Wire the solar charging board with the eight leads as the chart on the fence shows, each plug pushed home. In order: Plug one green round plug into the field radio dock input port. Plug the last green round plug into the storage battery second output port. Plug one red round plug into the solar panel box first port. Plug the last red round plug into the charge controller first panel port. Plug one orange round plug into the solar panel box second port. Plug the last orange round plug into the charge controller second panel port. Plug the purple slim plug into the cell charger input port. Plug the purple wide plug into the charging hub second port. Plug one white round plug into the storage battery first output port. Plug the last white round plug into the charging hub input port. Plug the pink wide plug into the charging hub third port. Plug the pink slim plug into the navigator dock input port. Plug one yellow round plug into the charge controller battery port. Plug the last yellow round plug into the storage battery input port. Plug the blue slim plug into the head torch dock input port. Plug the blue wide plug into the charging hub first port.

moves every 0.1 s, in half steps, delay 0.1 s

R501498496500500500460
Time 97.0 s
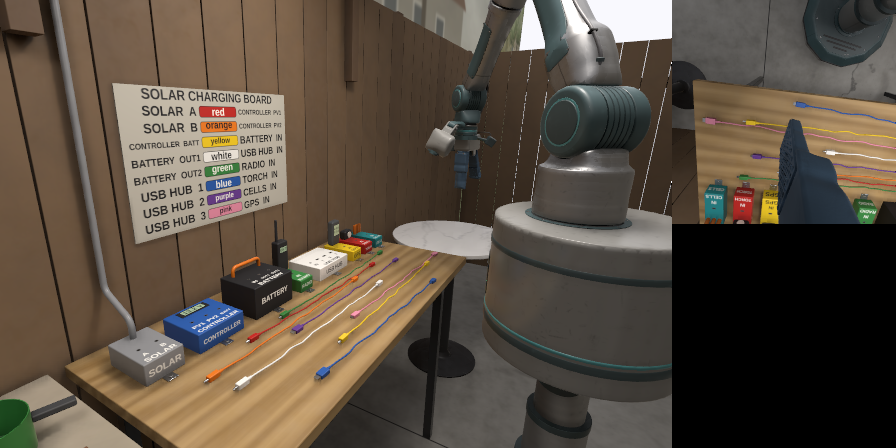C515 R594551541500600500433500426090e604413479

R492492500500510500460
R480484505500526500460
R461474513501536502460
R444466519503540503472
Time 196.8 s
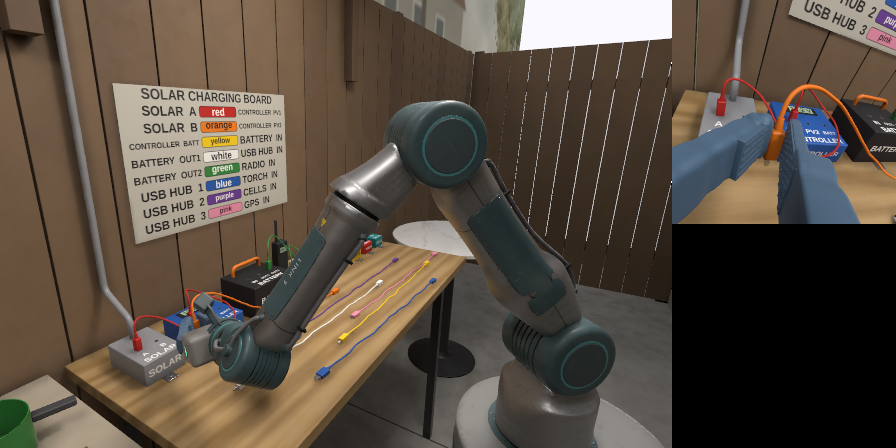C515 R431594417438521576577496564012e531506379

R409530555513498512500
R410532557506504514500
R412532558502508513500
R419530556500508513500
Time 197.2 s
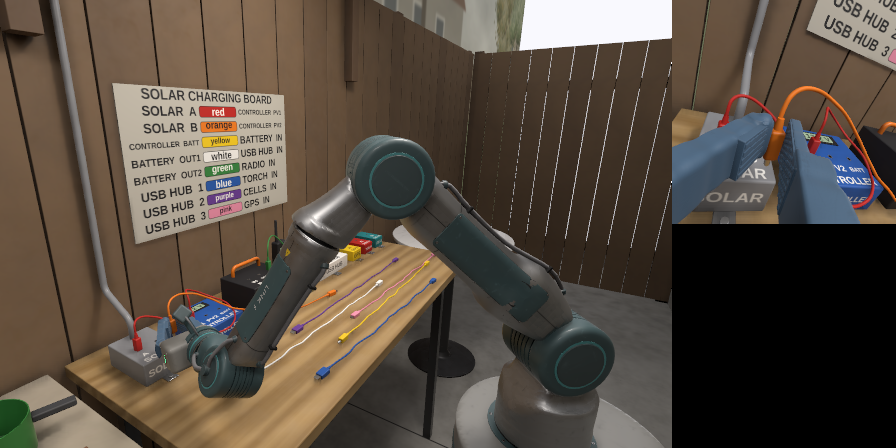C515 R414600427435509575575494566012e516519384

R449518537499506510500
hold
R502494501
hold
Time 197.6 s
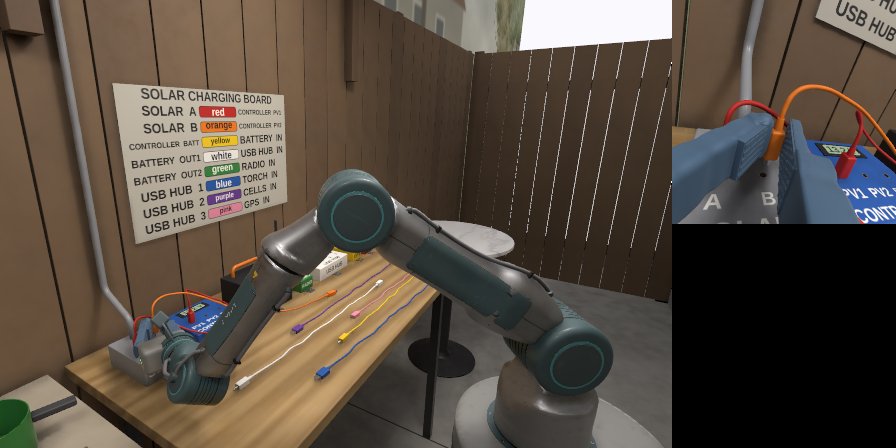C515 R403604435437504578578499563012e507530387

R502500501500500500500
R502504501
R502508501
R502508501
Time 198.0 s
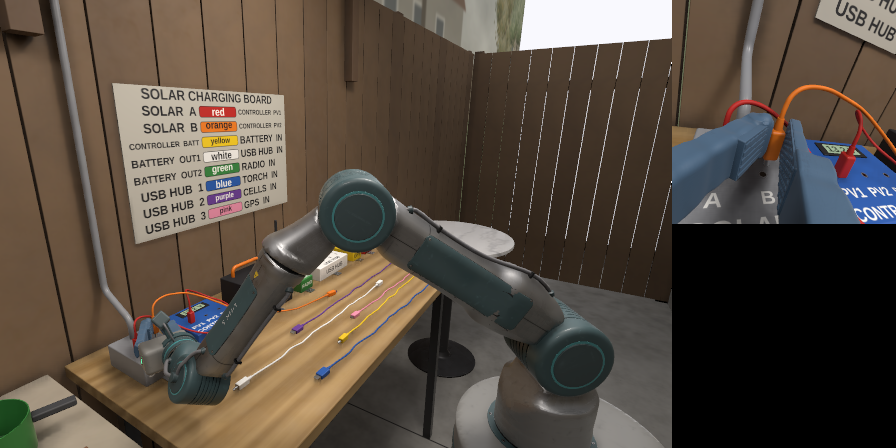C515 R403605435437505578578499563012e507530387

R504506499
R504504499
R502504499
R502508501
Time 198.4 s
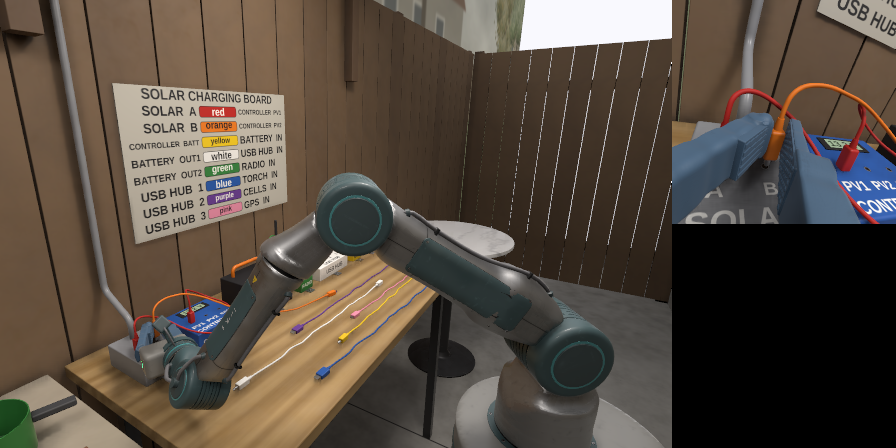C515 R403607435437505578578499563012e506531387

R502514501
R502520501
R502526501
R502532501
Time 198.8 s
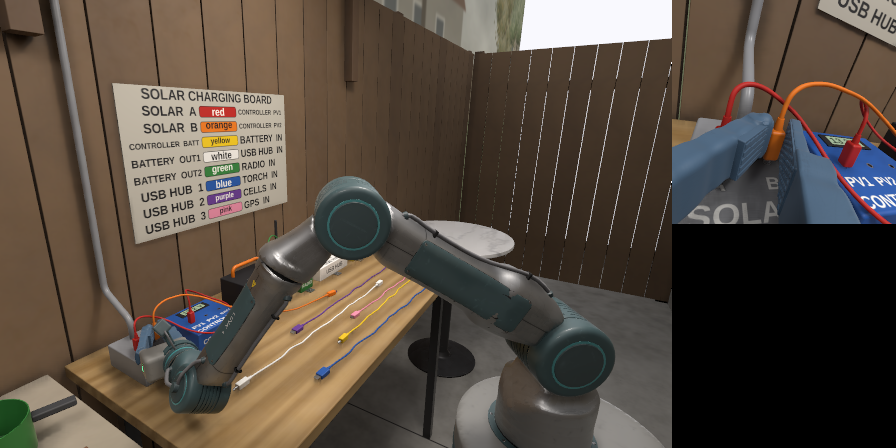C515 R403608435437503578578500563012e505533387

R502536501
R501532502
R501530502
R501522502
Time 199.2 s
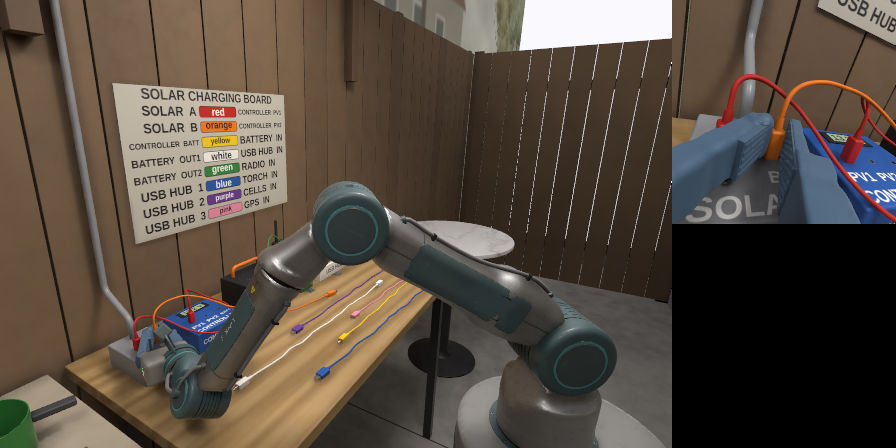C515 R403609435437502578578500563012e504535387

R501510502
R501502502
R502496501
hold
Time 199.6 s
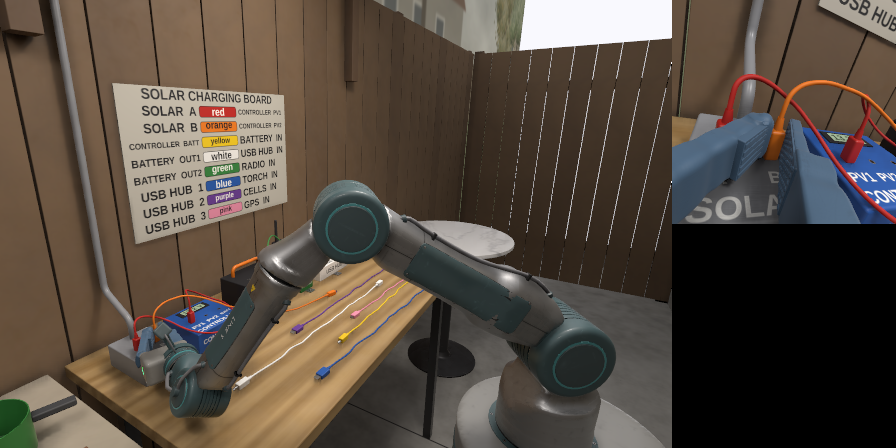C515 R403609435437503578578500563012e504534387

R502494501
hold
hold
R502494501500498500510
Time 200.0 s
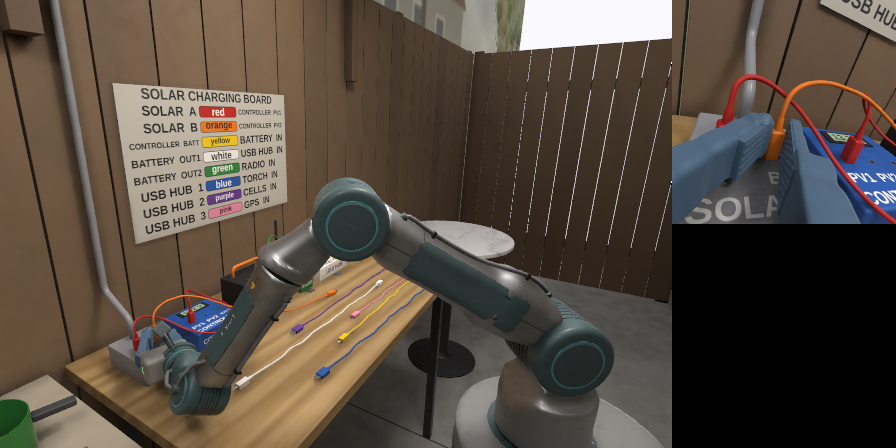C515 R403609435437505578578499563012e505533387

R502494501500500500506
hold
R499496498
R503496497
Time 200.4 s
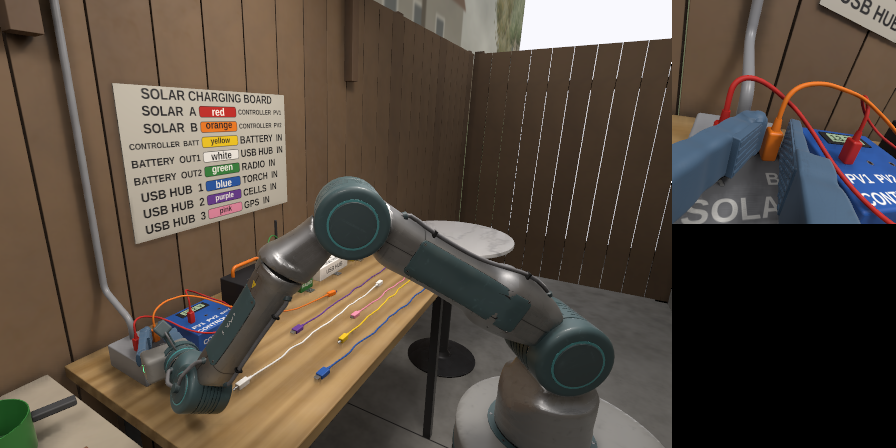C515 R403609435437505578578499563017e505533387

R514494489
R523488480
R532476468
R539460474
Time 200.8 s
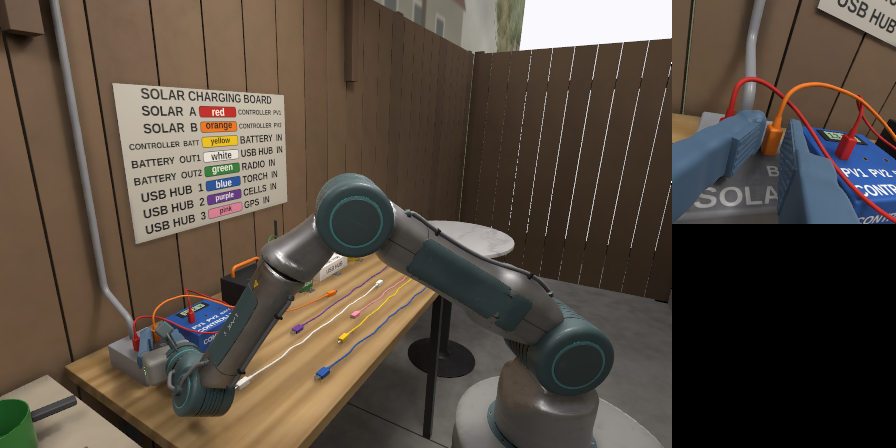C515 R406608432437505578578499563018e506531386

R548438493495506496500
R555430525490514491504
R562446558484520485500
R566474580480524482500
